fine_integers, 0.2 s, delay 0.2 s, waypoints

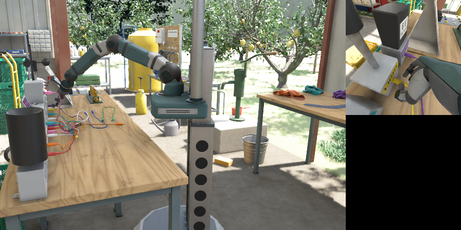R 763 -238 50, 40 43 -81, 31 -90 -32, 12, tips 16 28 107, 17 66 108, 6 44 68. Base. Camera 66 1558 482, -1 -97 -25, -100 1 1
76270,-23828,4984,-26460,-3192,-6542,1181,1647,2838,10680,1728,6589,10826,629,4448,6793,0,0,0

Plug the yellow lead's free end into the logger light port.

70270,-23757,11984,-26406,-3357,-6497,1118,1763,2852,10623,1695,6589,10822,629,4348,7293,-13,0,-3
